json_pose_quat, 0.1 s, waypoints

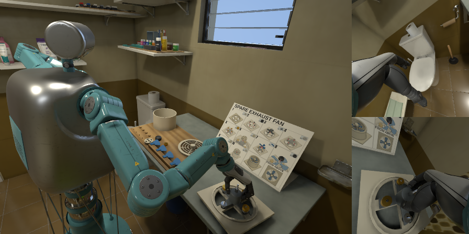R 350 -625 80, 0 0 -100, 41 -91 0, 37, tips 15 20 124, 24 72 126, 6 72 125. L 366 446 157, 0 0 -100, -91 -42 0, 96, tips 15 12 123, 21 -106 124, 4 -106 125. Base. Camera -194 -767 627, 69 59 -42, 66 -75 4
{"right": {"position": [0.350, -0.625, 0.080], "rotation": [0.001, -0.978, -0.208, -0.001], "gripper": 0.037, "thumb": [0.015, 0.020, 0.124], "index": [0.024, 0.072, 0.126], "middle": [0.006, 0.072, 0.125]}, "left": {"position": [0.366, 0.446, 0.157], "rotation": [0.000, 0.844, -0.537, 0.001], "gripper": 0.096, "thumb": [0.015, 0.012, 0.123], "index": [0.021, -0.106, 0.124], "middle": [0.004, -0.106, 0.125]}, "base": [0.000, 0.000, 0.000]}

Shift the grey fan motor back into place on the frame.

{"right": {"position": [0.372, -0.605, 0.090], "rotation": [0.000, -0.978, -0.208, -0.002], "gripper": 0.022, "thumb": [0.019, 0.057, 0.111], "index": [0.021, 0.051, 0.120], "middle": [0.005, 0.055, 0.118]}, "left": {"rotation": [0.002, 0.842, -0.540, 0.001]}}
